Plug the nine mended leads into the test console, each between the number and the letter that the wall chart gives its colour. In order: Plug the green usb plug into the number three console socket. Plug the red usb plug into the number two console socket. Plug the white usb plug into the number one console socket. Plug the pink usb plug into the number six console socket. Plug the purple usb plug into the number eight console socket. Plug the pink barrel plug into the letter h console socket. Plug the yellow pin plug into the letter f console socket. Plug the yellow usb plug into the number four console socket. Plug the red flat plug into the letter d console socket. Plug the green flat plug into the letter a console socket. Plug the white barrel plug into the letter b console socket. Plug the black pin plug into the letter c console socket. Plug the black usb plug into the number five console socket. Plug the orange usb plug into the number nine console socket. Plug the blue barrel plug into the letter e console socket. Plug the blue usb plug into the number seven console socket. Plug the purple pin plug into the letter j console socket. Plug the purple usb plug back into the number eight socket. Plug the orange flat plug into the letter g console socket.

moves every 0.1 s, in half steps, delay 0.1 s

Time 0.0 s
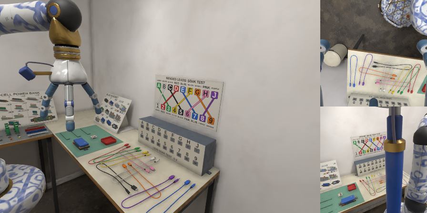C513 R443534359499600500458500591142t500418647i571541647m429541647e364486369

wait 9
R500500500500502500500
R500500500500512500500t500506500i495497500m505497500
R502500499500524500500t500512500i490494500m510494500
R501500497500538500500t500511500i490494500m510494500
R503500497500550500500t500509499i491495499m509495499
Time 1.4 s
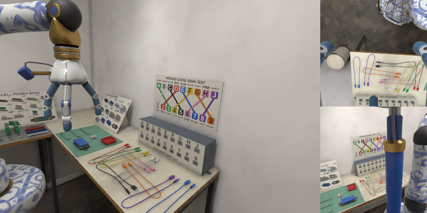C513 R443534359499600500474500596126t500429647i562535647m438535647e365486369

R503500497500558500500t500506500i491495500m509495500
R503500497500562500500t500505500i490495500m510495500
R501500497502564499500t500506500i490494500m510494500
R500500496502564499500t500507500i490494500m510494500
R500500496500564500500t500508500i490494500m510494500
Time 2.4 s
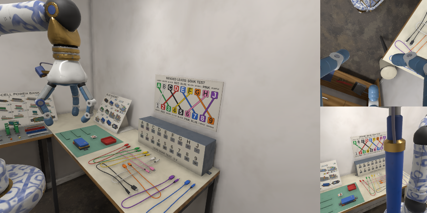C513 R444534357500600500579500561064t500451647i531518638m469518638e365486369

R499500496502552499500t500512492i490495495m510495495
R499500496501540502500t500512489i491495499m509495499
R499500498501526502500t500512490i489494500m511494500
R500502500500516500500t500510493i489493499m511493499
R498500501500508500500t500507496i495497499m505497499
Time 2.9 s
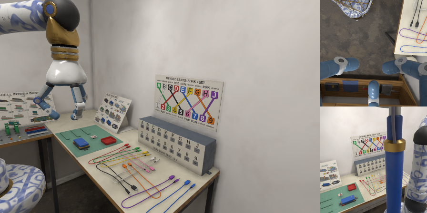C513 R444534356500600501595500531029t500470634i516510633m484510633e365486369

Rt500506499i495497499m505497499
R500500500500500500500t500505500i498499500m502499500
Rt500505500
Rt500507500
Rt500506500 B501502504
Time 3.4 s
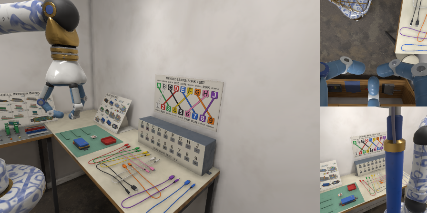C513 R443534356500600501595500530017t500479632i512507633m488507633e365486369

Rt500505500 B506508516
Rt500505500 B512516533
R502500506t500502499i496498498m504498498 B517524548
Rt500501500i499500500m501500500 B520530559
Rt500502499i497498498m503498498 B522533566
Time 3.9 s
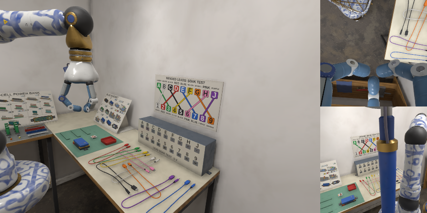C513 R445534382500600501590500543010t500485632i510506632m490506632e366486384

Rt500501501i502501501m499501501 B522534568
B521532564
Ri502501501m498501501 B519527555
B515521542
B509513526
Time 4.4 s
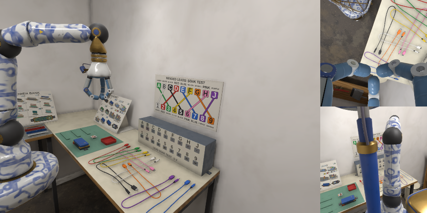C513 R441534422500600500579500561011t500486633i512507632m489507632e363486407

hold
hold
hold
hold
hold
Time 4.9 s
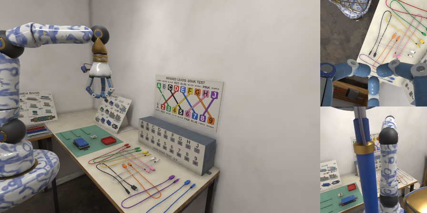C513 R440534426500600501578500563011t500486633i512507632m488507633e362486409

hold
R500502500
R500512500e500512500
R500526500e500528500
R500542500e500540500
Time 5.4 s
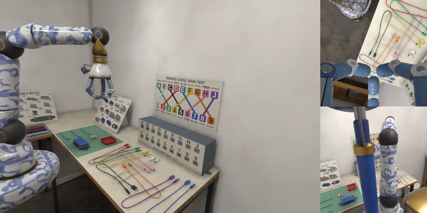C513 R440537425500600501578500563011t500486633i512507632m488507632e362489409

R500552500e498542501
R500550500e498542501
R500542500e500542500
R500540500e500542500
R500540500e500542500
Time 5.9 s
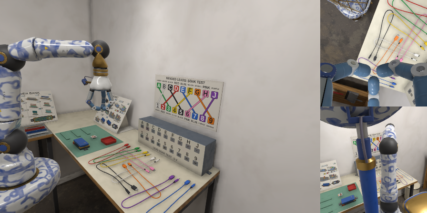C513 R440550425500600501578500563011t500486633i512507632m488507632e362500409

R500540500e500542500
R500540500e500542500
R500534500e502542499
R500520500e502534499
hold
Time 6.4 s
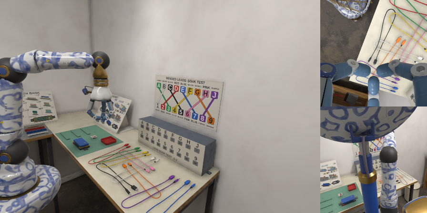C513 R440559425500600501578500563011t500486633i512507632m488507632e362511409

hold
hold
hold
hold
R506514515501512502500
R509528531501526502500
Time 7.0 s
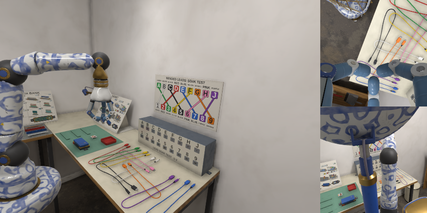C513 R440559426500600501579500562011t500486633i512507632m488507632e363511409

R516544548503538503500
R518554559503550503500
R524564570504558505500
R524568576506562504500
R523570579507562502500
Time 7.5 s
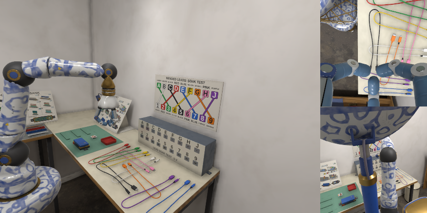C513 R445573441496600503597503523011t500486633i512507632m488507632e371513413

R523570579506564500500
R523570579506564500500
R523568579508564499500
R523568579508562499500
R523568579508562499500
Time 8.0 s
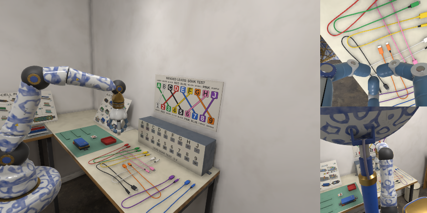C513 R451592462499600509594504465011t500486633i512507632m488507633e382517420

R523570579507562497500
R523568579509564497500
R523568579509564495500
R523568579507562495500
R522568582507562495500
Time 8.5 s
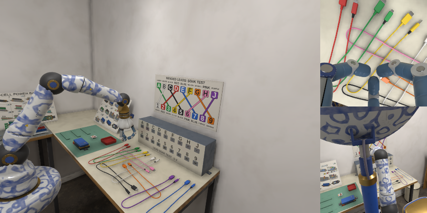C513 R458611483507599513559506420011t500486633i512507632m488507633e390525433

R519568578506562493500
R513556563504554494500
R506542545504542494500
R502528527502528495500
R499518515503518497500
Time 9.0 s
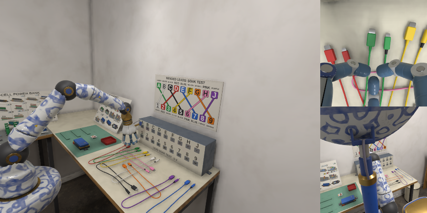C513 R461626499516598510516508402011t500486633i512507632m488507633e392533447

R501508508
hold
hold
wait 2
Rm507496501
Rm510494494
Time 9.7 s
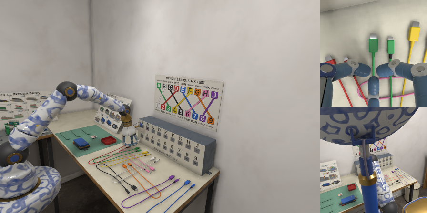C513 R461628501518598510511509401011t500486633i512507632m489506633e392533448

Rm512493489
Rm512493489
Rm511494488
Rm510494487
Rm509495487
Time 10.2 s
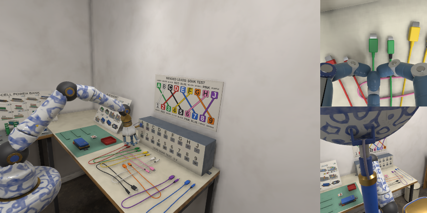C513 R461628501518598510511509401008t500486633i512507632m507496617e392533448

Rm508495486
Rm507496486
Rm506497486
Rm504498490
hold
